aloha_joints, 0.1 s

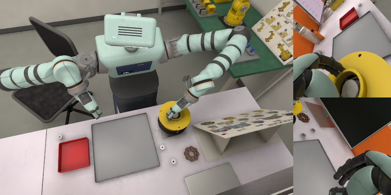R joints 102 98 -34 138 134 -99 82, 420 -201 244, 1 0 -100, 93 37 0, 13, tips 12 26 105, 20 52 105, 6 52 105. L joints -33 131 68 122 134 -49 4, 459 135 149, 0 0 -100, -42 91 0, 58, tips 13 -4 105, 21 -74 105, 6 -75 105. Torso joints 82. Base. Camera 732 -68 832, -49 12 -86, 23 97 1
[-0.577, 2.280, 1.195, 2.138, 2.342, -0.854, 0.075, 0.72, 0.013, -0.004, 0.105, 0.021, -0.074, 0.105, 0.006, -0.075, 0.105, 1.787, 1.714, -0.590, 2.408, 2.340, -1.731, 1.430, 0.16, 0.012, 0.026, 0.105, 0.020, 0.052, 0.105, 0.006, 0.052, 0.105, 0.082, 0.000, 0.000, 0.000]

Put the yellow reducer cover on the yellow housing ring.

[-0.583, 2.281, 1.190, 2.139, 2.333, -0.844, 0.070, 0.54, 0.015, -0.033, 0.101, 0.019, -0.059, 0.104, 0.005, -0.060, 0.103, 1.786, 1.715, -0.590, 2.408, 2.340, -1.731, 1.430, 0.17, 0.012, 0.026, 0.105, 0.020, 0.053, 0.105, 0.006, 0.052, 0.105, 0.082, 0.000, 0.000, 0.000]
